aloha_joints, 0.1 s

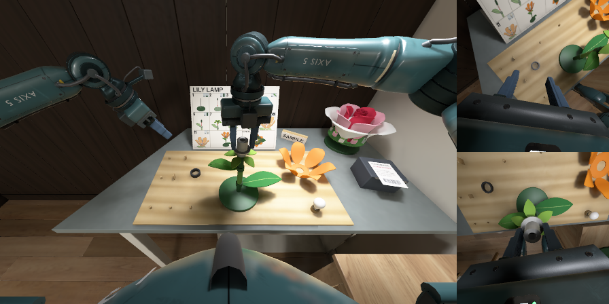R joints 109 21 -95 94 -72 91 66, 436 -39 252, 0 0 -100, 11 -99 0, 40. L joints 95 57 -82 103 -82 73 -5, 513 206 246, 29 -37 -88, -77 -64 1, 55. Torso joints 428. Base. Head 0 42. Camera 113 0 513, 74 0 -67, 0 -100 0
[1.656, 1.002, -1.439, 1.790, -1.429, 1.274, -0.083, 0.50, 1.910, 0.362, -1.657, 1.647, -1.249, 1.583, 1.160, 0.37, 0.428, 0.000, 0.000, 0.000, 0.001, 0.733]

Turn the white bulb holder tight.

[1.656, 1.002, -1.439, 1.789, -1.429, 1.274, -0.083, 0.50, 1.865, 0.365, -1.605, 1.645, -1.288, 1.623, 0.636, 0.37, 0.428, 0.000, 0.000, 0.000, 0.002, 0.732]
